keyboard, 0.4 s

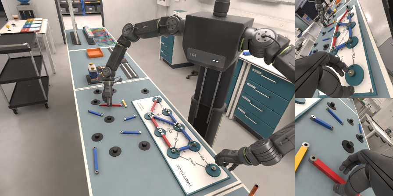R -223 715 1003, 0 100 0, 0 0 -100, 30, tips 13 18 105, 19 60 106, 5 60 106, -9 34 56, -18 33 50. L 344 658 490, 0 100 0, 75 0 -66, 30, tips 13 -18 104, 20 -61 106, 5 -61 106, -8 -34 56, -18 -33 50. Base. Camera 737, 2 55 83, 100 -3 0

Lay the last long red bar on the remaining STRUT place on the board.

R> f3 x2 thumb 0 4 0 index -1 -3 0 middle -1 -4 0
